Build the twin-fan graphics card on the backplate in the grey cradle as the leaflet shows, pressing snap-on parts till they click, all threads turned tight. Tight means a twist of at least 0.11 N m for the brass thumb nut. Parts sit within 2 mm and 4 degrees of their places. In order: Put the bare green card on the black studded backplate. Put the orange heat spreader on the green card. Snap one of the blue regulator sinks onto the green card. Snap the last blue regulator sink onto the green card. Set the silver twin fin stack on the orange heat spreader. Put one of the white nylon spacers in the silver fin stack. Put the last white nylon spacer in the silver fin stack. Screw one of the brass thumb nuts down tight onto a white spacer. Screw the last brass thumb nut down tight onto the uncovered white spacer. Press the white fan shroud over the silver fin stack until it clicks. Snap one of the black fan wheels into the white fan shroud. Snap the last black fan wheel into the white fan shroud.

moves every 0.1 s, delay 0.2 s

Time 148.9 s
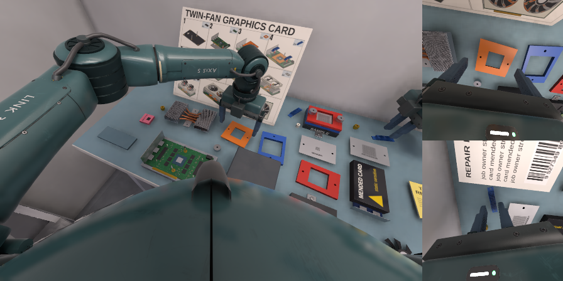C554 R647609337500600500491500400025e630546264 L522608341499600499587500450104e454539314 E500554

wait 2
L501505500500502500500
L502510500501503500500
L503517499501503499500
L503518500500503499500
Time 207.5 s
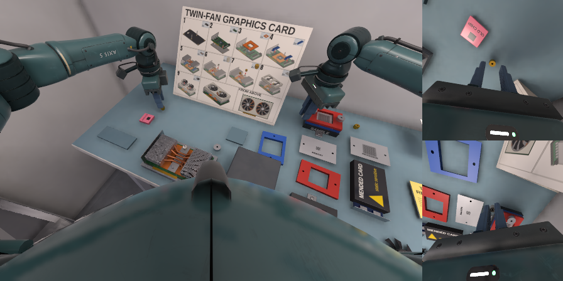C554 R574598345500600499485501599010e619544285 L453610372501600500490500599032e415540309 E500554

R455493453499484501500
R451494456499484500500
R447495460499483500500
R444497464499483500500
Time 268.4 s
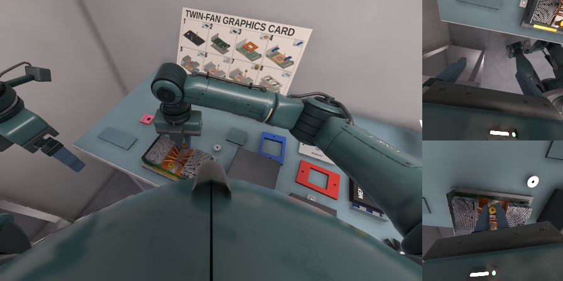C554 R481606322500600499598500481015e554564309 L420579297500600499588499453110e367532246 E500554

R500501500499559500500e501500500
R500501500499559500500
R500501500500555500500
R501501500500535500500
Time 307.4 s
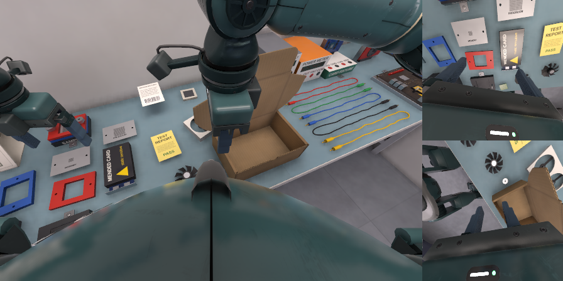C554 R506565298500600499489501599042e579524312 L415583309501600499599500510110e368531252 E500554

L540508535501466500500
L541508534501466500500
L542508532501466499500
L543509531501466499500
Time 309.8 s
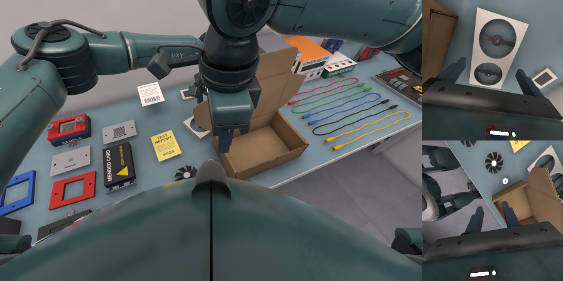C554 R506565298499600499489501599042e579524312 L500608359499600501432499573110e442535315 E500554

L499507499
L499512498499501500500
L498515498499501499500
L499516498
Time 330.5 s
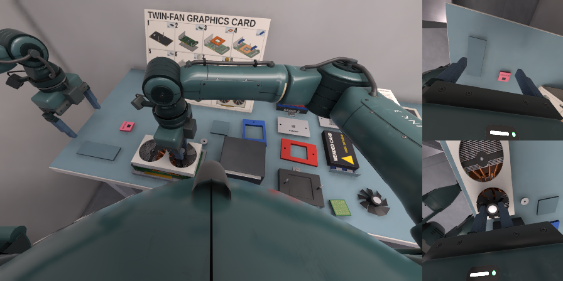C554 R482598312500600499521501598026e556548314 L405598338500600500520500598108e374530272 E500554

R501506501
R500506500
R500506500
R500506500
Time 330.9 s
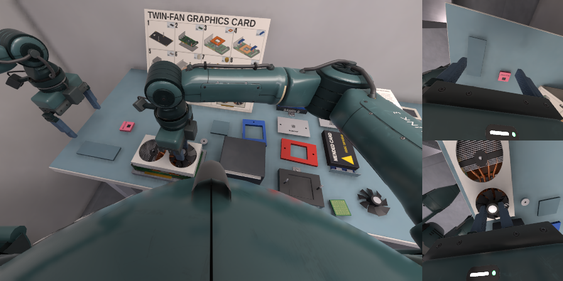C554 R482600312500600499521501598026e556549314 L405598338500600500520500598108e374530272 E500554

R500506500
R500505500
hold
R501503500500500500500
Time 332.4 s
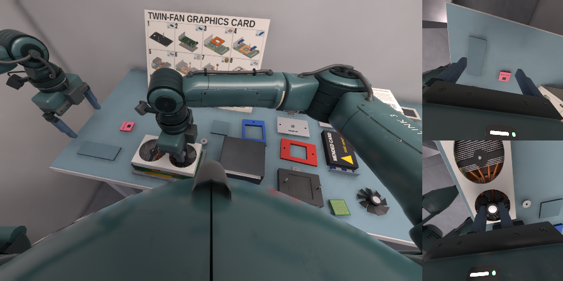C554 R481602312499600500521500598026e556551314 L405598338500600500520500598108e374530272 E500554

R501511500
R501506500
R501503500
R501500500
R501499500
hold
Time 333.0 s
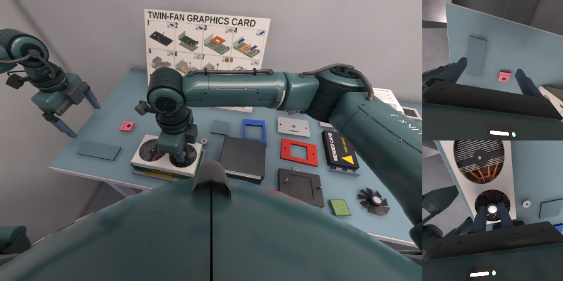C554 R482602312499600500521500598026e557551313 L405598338500600500520500598108e374530272 E500554

hold
R501499500500500499510
hold
hold
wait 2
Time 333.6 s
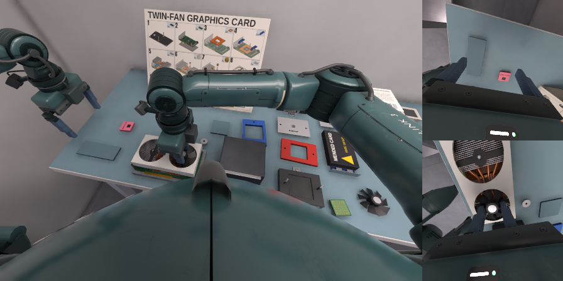C554 R482602312500600500521500598036e557550313 L405598338500600500520500598108e374530272 E500554

hold
R500494500
R501487500
R508479500
R518476501
R533479502
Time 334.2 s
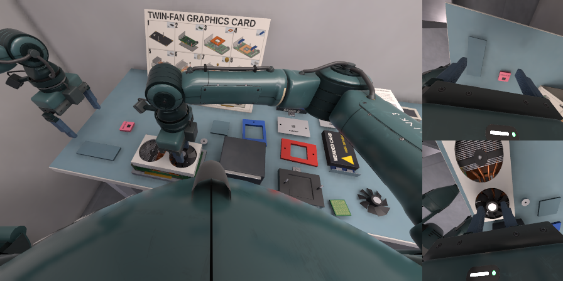C554 R482599312500600500521500598036e557549313 L405598338500600500520500598108e374530272 E500554

R547484502499500500506
R558491501e556493492
R563495500
R564498498
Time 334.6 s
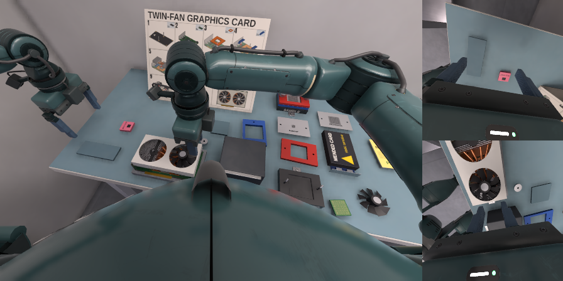C554 R495591312500600500521500598041e569546313 L405598338500600500520500598108e374530272 E500554

R564499496
R565501494
R565502492
R564503490
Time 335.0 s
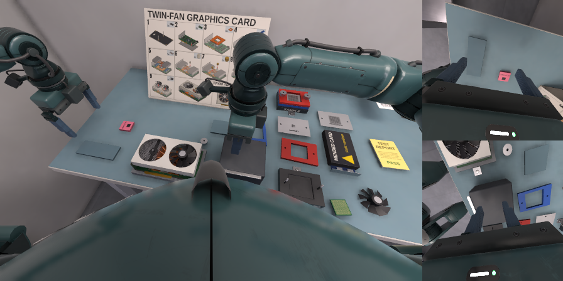C554 R521589312500600499521501598042e595544305 L405598338500600500520500598108e374530272 E500554

R564504488
R563506487
R563508485
R562509483
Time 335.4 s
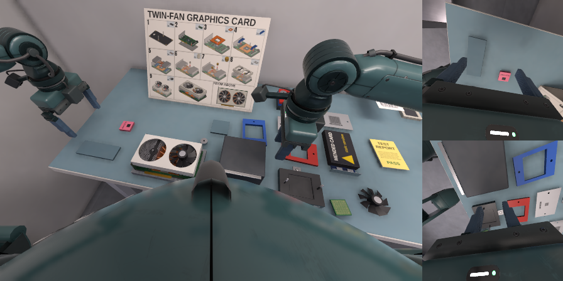C554 R547590308499600499520501598042e618543286 L405598338500600500520500598108e374530272 E500554

R562509481
R561509479
R560509477
R559509475
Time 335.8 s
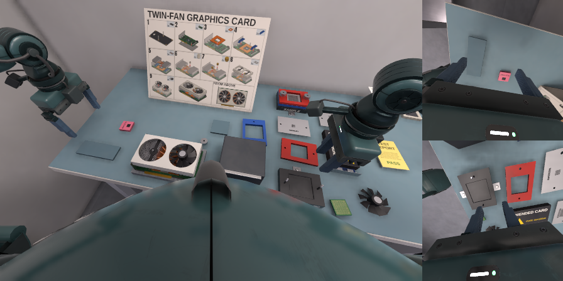C554 R573593301499600499520501598042e633539256 L405598338500600500520500598108e374530272 E500554

R558510474
R552513476e492484449
R543517479
R529521486500499500500
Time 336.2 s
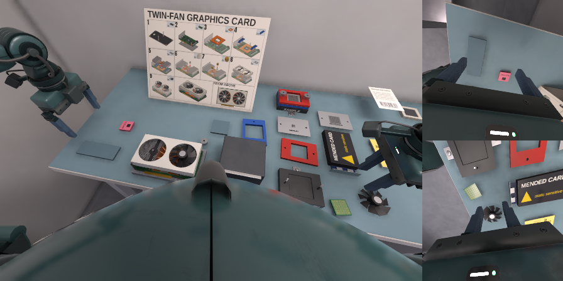C554 R597597291499600499521501598042e635529227 L405598338500600500520500598108e374530272 E500554

R517523491
R507517496
R502509499
hold
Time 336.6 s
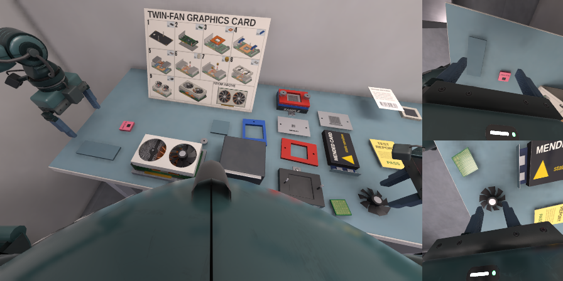C554 R610605284499600499520501598042e633526217 L405598338500600500520500598108e374530272 E500554

R499501500
hold
hold
hold
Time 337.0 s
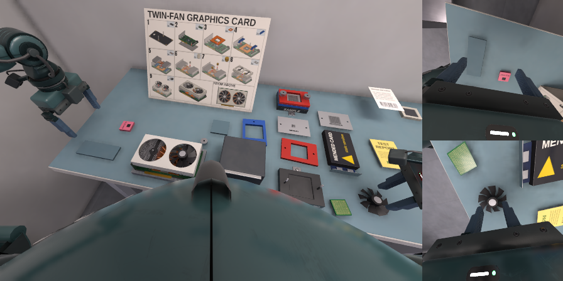C554 R611607284499600499520501598042e633526218 L405598338500600500520500598108e374530272 E500554

R499504500
R498508500
R498513501
R499514501
R499512500
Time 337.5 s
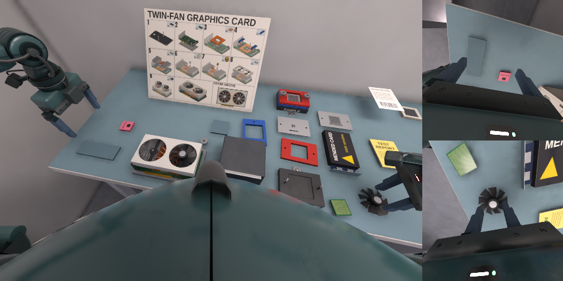C554 R610610284499600499520501598042e633526219 L405598338500600500520500598108e374530272 E500554

R500508500
R500504500
hold
hold
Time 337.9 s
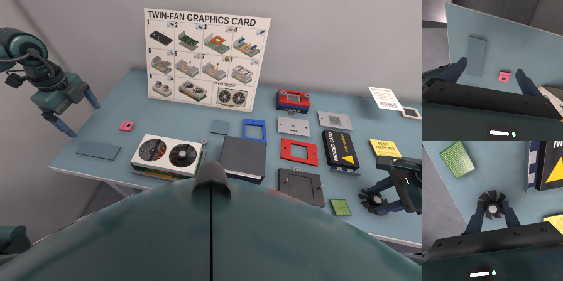C554 R610614284499600499520501598042e634527221 L405598338500600500520500598108e374530272 E500554

R500500500500500499460
R500500500500500499460
R500500500500500500460
R500500500500500500468
hold
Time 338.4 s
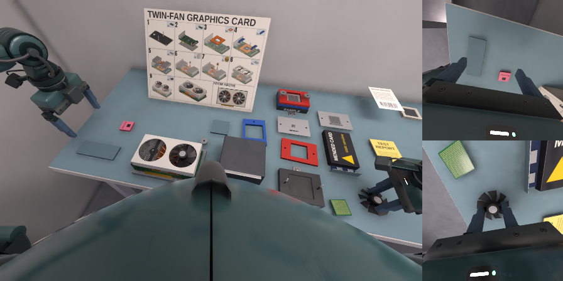C554 R610614284500600499520501598032e634527221 L405598338500600500520500598108e374530272 E500554

hold
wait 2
R500494500
R500486500
R497474502
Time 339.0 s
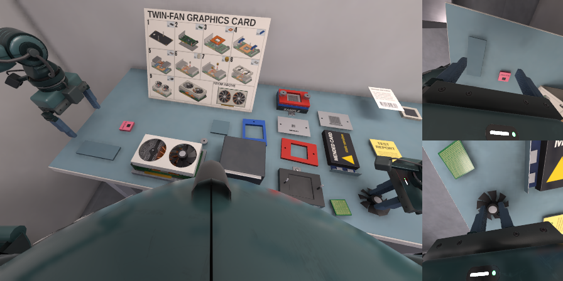C554 R610614284500600499520501598026e634527221 L405598338500600500520500598108e374530272 E500554

R491467505e499502494
R478468511
R463474517
R450482522
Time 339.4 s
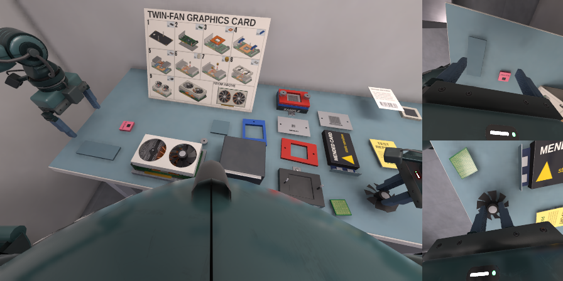C554 R609605285500600499520501598026e633526219 L405598338500600500520500598108e374530272 E500554

R443487525500500501500
R438489526
R437490525
R436490523e483519579
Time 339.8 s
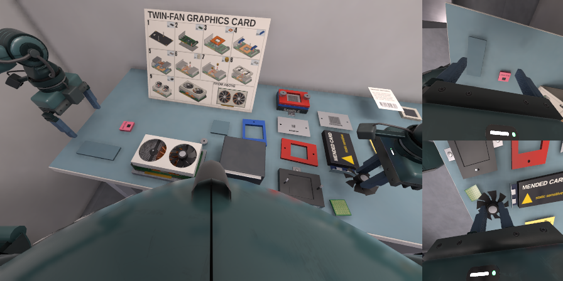C554 R590597293500600499520501598026e636532235 L405598338500600500520500598108e374530272 E500554

R435490522e474515579
R435491520e465512576
R434493518500501501500e458511570
R434495516e450507564
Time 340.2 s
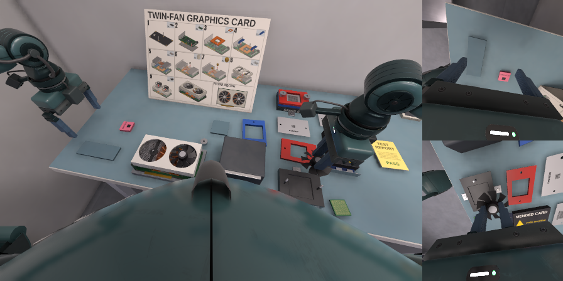C554 R564593303500600499520501598026e629541268 L405598338500600500520500598108e374530272 E500554

R433497515
R433499514
R432500512
R432500510
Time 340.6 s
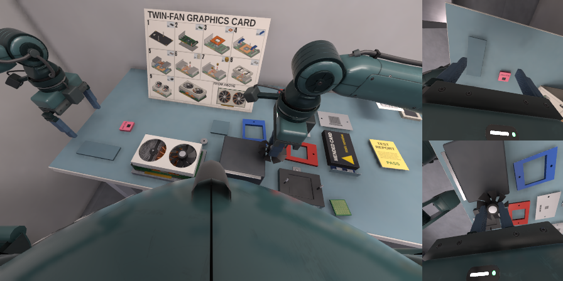C554 R537590310500600499521501598026e610544295 L405598338500600500520500598108e374530272 E500554

R433500509
R433501508
R433502507e434496515
R432502505
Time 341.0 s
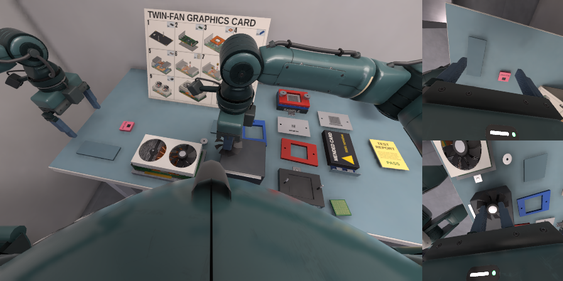C554 R509590314500600499521501598026e583546310 L405598338500600500520500598108e374530272 E500554

R432503503
R434505502
R439507501
R453511500
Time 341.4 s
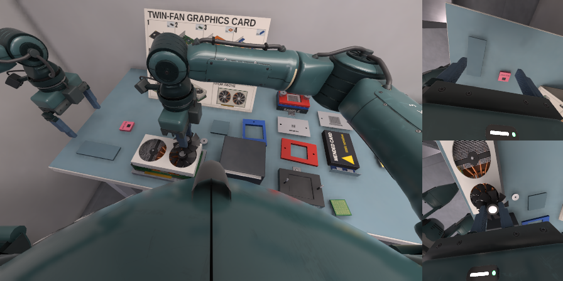C554 R481591316500600498521501598026e555544314 L405598338500600500520500598108e374530272 E500554

R468514500
R484512501
R494508501
hold
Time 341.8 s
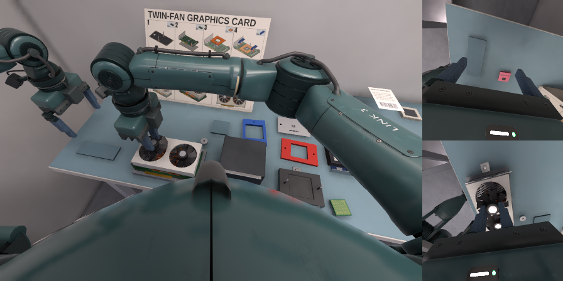C554 R461595316500600499521501598026e536545311 L405598338500600500520500598108e374530272 E500554

hold
hold
hold
hold
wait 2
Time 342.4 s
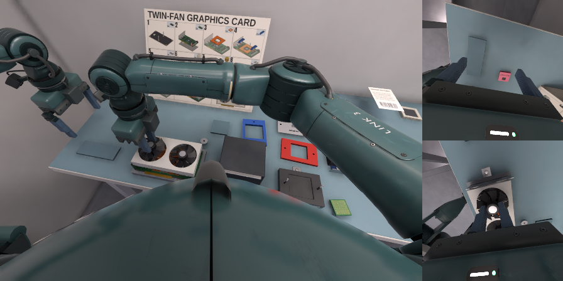C554 R459597317499600499521501598026e534546310 L405598338500600500520500598108e374530272 E500554

R499501500
R499504500
R500506500
R500506500
R500506500
R500506500
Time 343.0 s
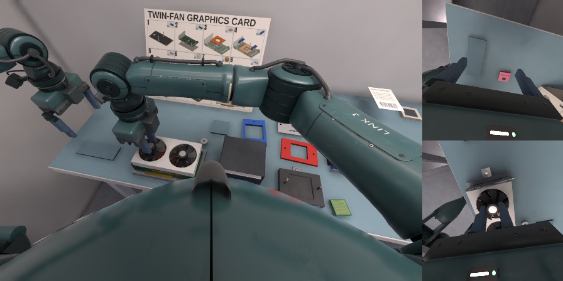C554 R459599317499600499521501598026e534547310 L405598338500600500520500598108e374530272 E500554

R500506500
R500506500
R500505500
hold
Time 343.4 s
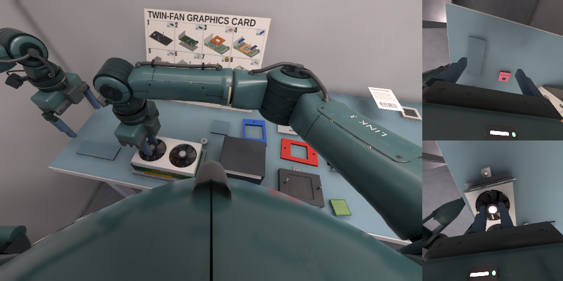C554 R459601317499600499521501598026e534548310 L405598338500600500520500598108e374530272 E500554

hold
R500506500500500500500
R500510500
R500513500
R500516500
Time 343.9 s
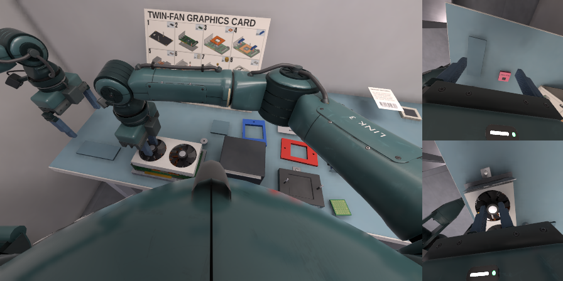C554 R459601317500600499521501598026e534549310 L405598338500600500520500598108e374530272 E500554

R500517500
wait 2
R500511500
R500507500e500500500
R500503500e500496501
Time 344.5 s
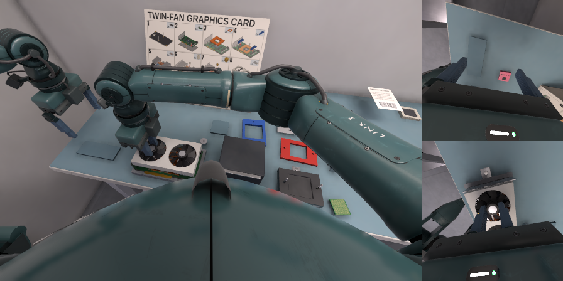C554 R459602317499600500521501598026e533549310 L405598338500600500520500598108e374530272 E500554

R500501500e500496501
R500500500e499500500
R500499500
hold
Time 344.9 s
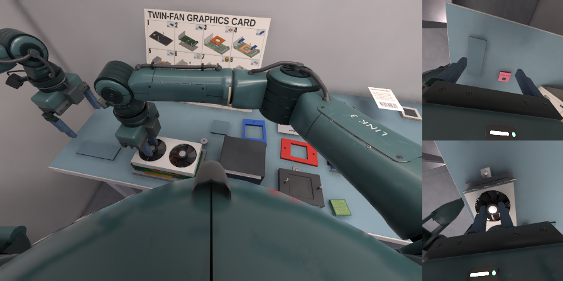C554 R459602317499600499521501598026e534547310 L405598338500600500520500598108e374530272 E500554

hold
hold
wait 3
R500498500500500499510
hold
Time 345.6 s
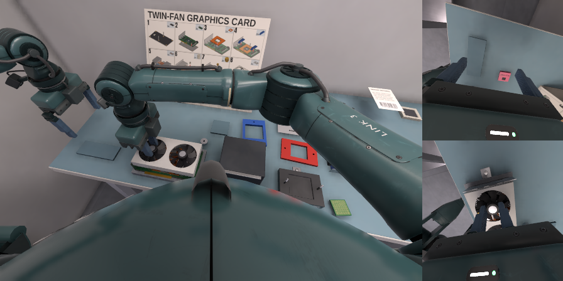C554 R459602316499600499521501598026e534548310 L405598338500600500520500598108e374530272 E500554

hold
R500501500
hold
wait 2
R502495500
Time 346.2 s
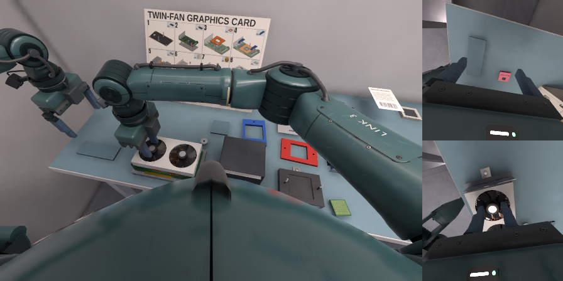C554 R459601317500600499521501598036e533548310 L405598338500600500520500598108e374530272 E500554

R505487500
R513476500
R524468500499500501500
R536463501
R544462501
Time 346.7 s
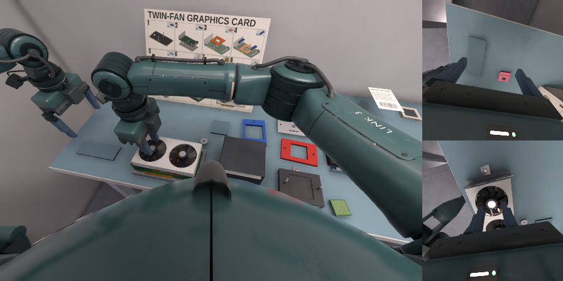C554 R462596316500600499521501598036e536546311 L405598338500600500520500598108e374530272 E500554

R543466500e540479507
R536473500e535474505
R523483500e522480502 Le500499500
R512491500
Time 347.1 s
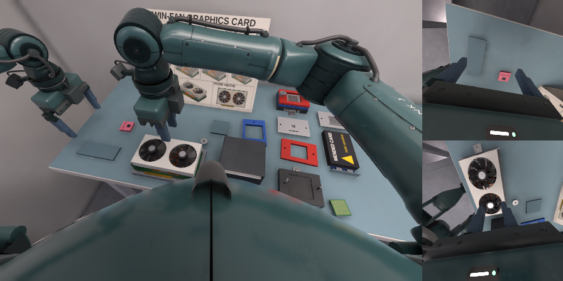C554 R478581317499600499521501598036e552539315 L405598338500600500520500598108e374530272 E500554

hold
hold
hold
hold
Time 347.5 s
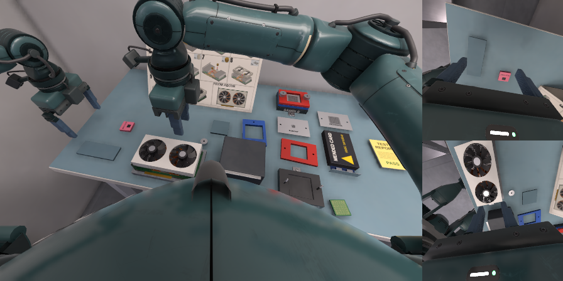C554 R484576317499600499521501598036e558534315 L405598338500600500520500598108e374530272 E500554

hold
hold
hold
hold
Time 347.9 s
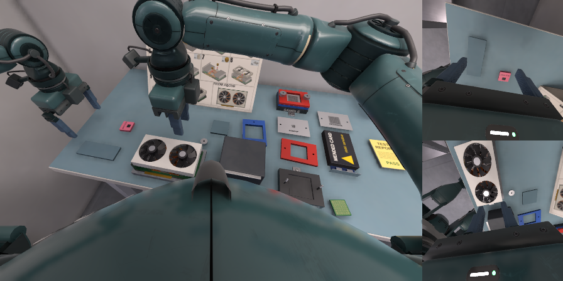C554 R484576317499600499521501598036e558534315 L405598338500600500520500598108e374530272 E500554

hold
hold
hold
hold
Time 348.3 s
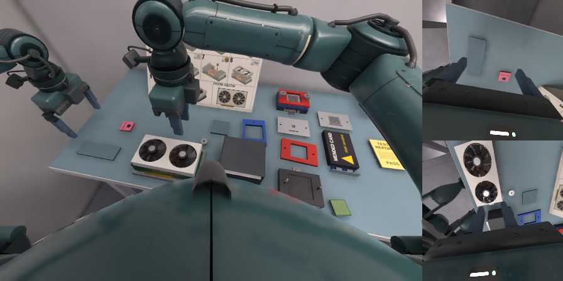C554 R484576317499600499521501598036e558534315 L405598338500600500520500598108e374530272 E500554

done
